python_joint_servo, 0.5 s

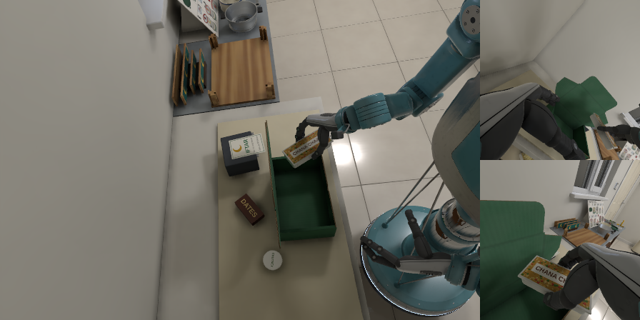R joints 3 13 -12 133 -24 -105 92, 407 -289 214, 44 15 -88, 20 -98 -6, 51, tips 15 14 124, 21 79 126, 4 80 125. L joints -17 11 -20 122 52 -32 47, 342 -5 228, 9 -99 -9, -97 -11 24, 96, tips 15 12 123, 21 -106 124, 4 -106 125. Torso joints 406. Base. Camera 627 148 1001, -3 -52 -85, -93 33 -16
right.servo_j([0.046, 0.222, -0.210, 2.318, -0.415, -1.830, 1.611])
right.gripper.move(0.051)
right.move_thumb(0.015, 0.014, 0.124)
right.move_index(0.021, 0.079, 0.126)
right.move_middle(0.004, 0.080, 0.125)
left.servo_j([-0.300, 0.188, -0.356, 2.123, 0.913, -0.564, 0.823])
left.gripper.move(0.096)
left.move_thumb(0.015, 0.012, 0.123)
left.move_index(0.021, -0.106, 0.124)
left.move_middle(0.004, -0.106, 0.125)
torso.move(0.406)
base.move(0.000, 0.000, 0.000)

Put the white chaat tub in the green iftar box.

right.servo_j([0.146, 0.010, -0.289, 1.887, -0.706, -1.782, 1.977])
right.gripper.move(0.036)
right.move_thumb(0.016, 0.023, 0.124)
right.move_index(0.021, 0.072, 0.125)
right.move_middle(0.004, 0.076, 0.124)
left.servo_j([-0.300, 0.189, -0.356, 2.124, 0.914, -0.564, 0.823])
